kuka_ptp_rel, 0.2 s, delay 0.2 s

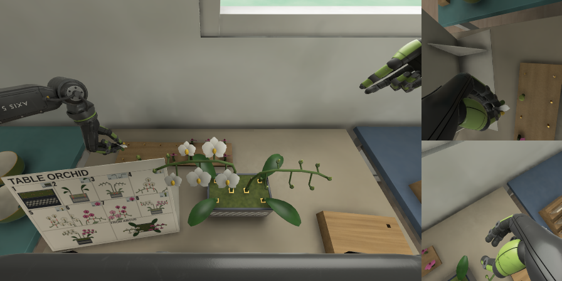R joints 119 75 -92 103 -84 100 -84, 431 -365 435, -2 55 -83, 44 -74 -50, 25, tips 15 27 124, 23 67 125, 6 67 125, -10 40 66, -21 39 60. L joints 100 62 -119 95 -76 79 -21, 435 331 182, 21 -52 -83, 65 -56 52, 0, tips 15 -38 124, 24 -53 125, 6 -54 125, -10 -42 61, -22 -40 55. Torso joints 443. Base. Head 0 54. Camera 95 0 682, 58 0 -81, 0 -100 0

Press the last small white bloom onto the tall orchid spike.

R: GRIP(24.7)
L: PTP_REL {A1 2.26, A2 -1.60, A3 1.63, A4 3.25, A5 -1.36, A6 4.36, A7 -8.89}
